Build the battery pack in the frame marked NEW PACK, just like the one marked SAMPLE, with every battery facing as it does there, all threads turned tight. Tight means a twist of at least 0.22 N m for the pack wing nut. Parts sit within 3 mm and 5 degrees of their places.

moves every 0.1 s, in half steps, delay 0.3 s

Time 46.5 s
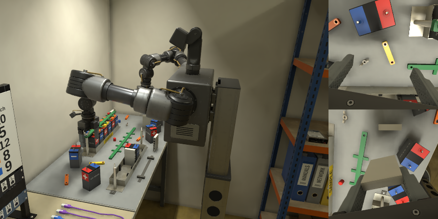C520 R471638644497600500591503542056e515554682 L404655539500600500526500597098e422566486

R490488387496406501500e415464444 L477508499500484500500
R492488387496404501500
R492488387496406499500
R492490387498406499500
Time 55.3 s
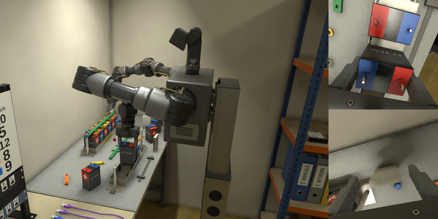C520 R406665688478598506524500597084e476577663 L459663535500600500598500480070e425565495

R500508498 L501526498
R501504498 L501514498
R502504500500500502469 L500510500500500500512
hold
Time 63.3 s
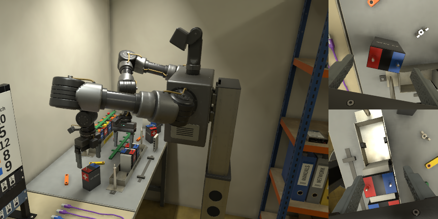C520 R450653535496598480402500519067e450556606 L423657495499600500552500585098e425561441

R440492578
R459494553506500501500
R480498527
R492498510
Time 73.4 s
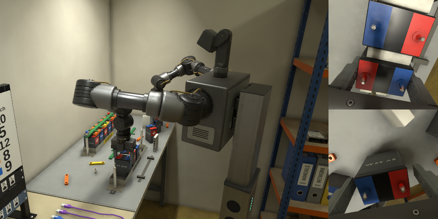C520 R491672651500600500547500588098e543570661 L456672520500600500598500481070e431571475

hold
hold
hold
R502496500 L502496500
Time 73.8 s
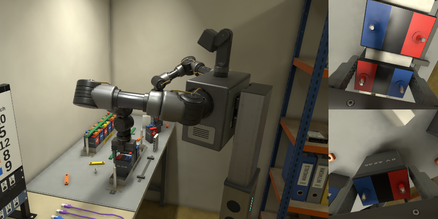C520 R491672651500600500547500588070e543570661 L456672520499600500598501480082e431571475

R502480500 L500482500
R500458498500502500500 L500462500
R494418485500506500500e505444495 L500434500
R490384467502512501500e504426489 L501414498500496500503
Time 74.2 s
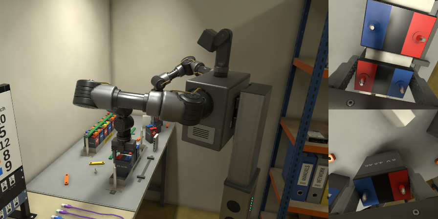C520 R492672651500600500547500588070e543570661 L456672520499600501598501481082e431570475

R486364450502520501500e500416482 L501418496500472500500
R482368439500526502500e495422477 L501438496500446500500
R477390419500534500500e478440468 L501468496498424500500
R469416401500544500500e461452458 L500486500500416498500
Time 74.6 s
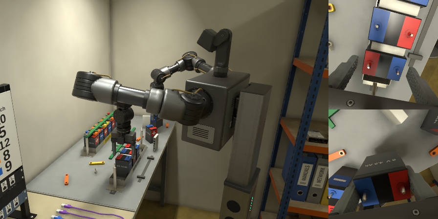C520 R490654646500600501553500585070e544559660 L456658520499600501599501486085e433560472

R462440380500552500500e443454439 L500496500500410498500
R458454366498558500500e434456429 L500496498500408500500
R459464358498560500500e426470423 L501496498500408500500
R459472358500560500500e427474416 L501496498500410500500
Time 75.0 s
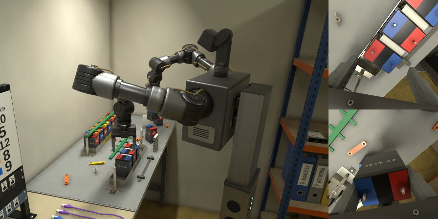C520 R485638629500600501574500568070e538549653 L456653520500600500593500537085e433556471

R459484362500560500500e427480408 L502496500500414500500
R457492360500562500500e428488402 L500496500500420500500
R459506362498562500500e428510404 L500496500500438500500
R460518365498560500500e431528405 L501498498500458500500
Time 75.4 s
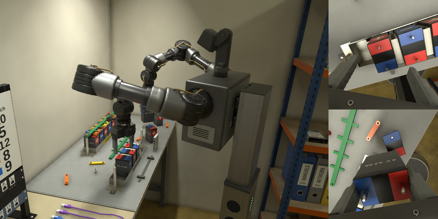C520 R478634606500600501592500539070e527544641 L456653520500600500562500578085e433556471

R465534377500554500500e436542410 L502498500500478500500
R469544394500546502500e444548417
R479540427500532502500e462540441
R488528456498520500500e477528464
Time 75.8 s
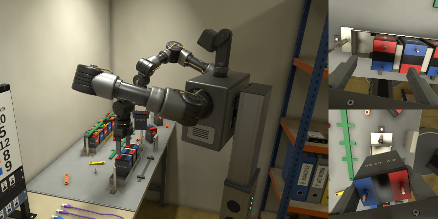C520 R470636580500600500600500501070e514545623 L456652520500600500529500596085e433556471

R496512484e491512486
R501502498500504500500e497504495
R502496501e500500500
Re502496501
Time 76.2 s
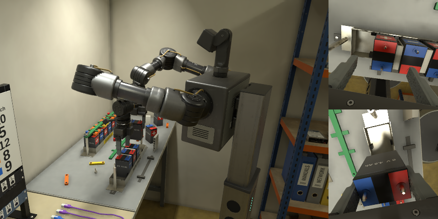C520 R466644567500600500598500481070e505554610 L456652520500600500528500596085e433556471

hold
hold
hold
L502500500
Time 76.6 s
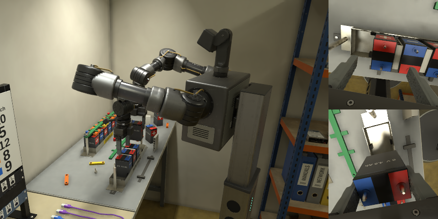C520 R466644567500600500598500480070e505554610 L456652520500600500528500596085e433556471

hold
R502494500
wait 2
R502506500
R502522500
R502548500498498500500
R500564500
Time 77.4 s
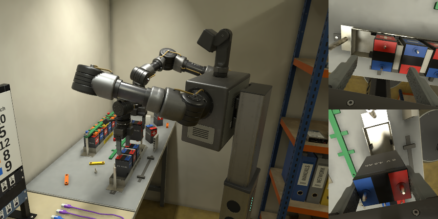C520 R466644567500600500598500480070e505554610 L456653520500600500528500596085e433556471

R500568500
R499562496
R501548494
R501538496
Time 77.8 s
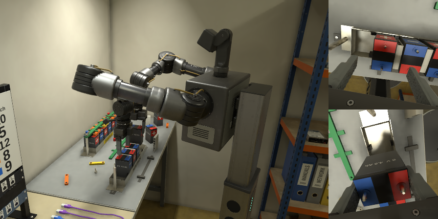C520 R466652567500600499598500481070e504560610 L456652520500600500528500596085e433556471

R501536498e496520493
R502538500
R502534500
R502524500500500500500
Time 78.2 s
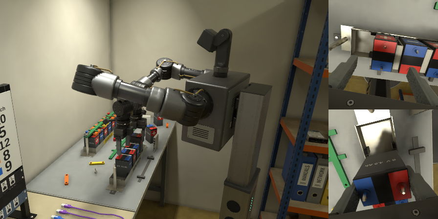C520 R466664566500600499598500481070e502569609 L456652520500600500528500596085e433556471

R502514500
R502512500500500502512
hold
R502504500500500500500
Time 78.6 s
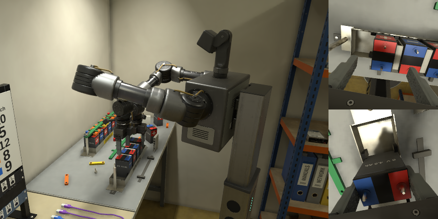C520 R466671566500600499598500481070e501573608 L456652520500600500528500596085e434556471

hold
R500498500
R500484500
R500464500 L502498501
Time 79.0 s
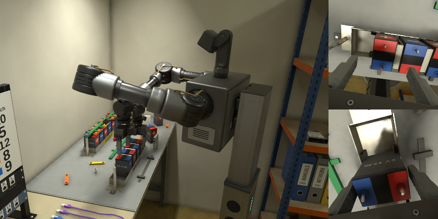C520 R466672566499600500598501481082e501574608 L457652520500600500528500596085e434556471

R500436500 L509500514
R501416506500500500503 L517500531
R506420542500498500500 L531502561
R507442583500494500500 L545502586e515496607
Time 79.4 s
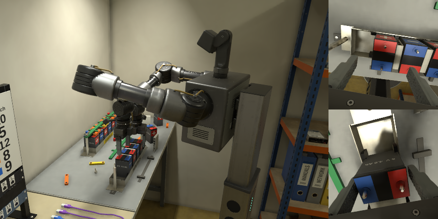C520 R466668566499600500598500481082e502570609 L457652520500600500528500596085e434556472

R511470619500492500500 L556504608e524498628
R511490635500492500500 L561504621e534502636
R512502641500492500500 L564508623e541508630
R512502639500490498500 L563506621
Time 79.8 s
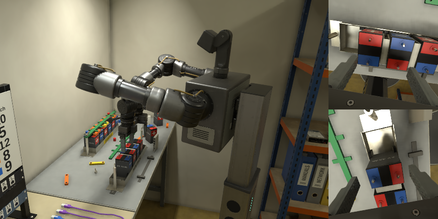C520 R467655575499600500599501483085e507560619 L463653532500600500528500596085e436556489

R511502635500490500500 L564508616
R511500637502490500500e550492564 L564510616
R511502637502492500500e548490555 L562514617
R512502639502492500500e544490547 L560516617
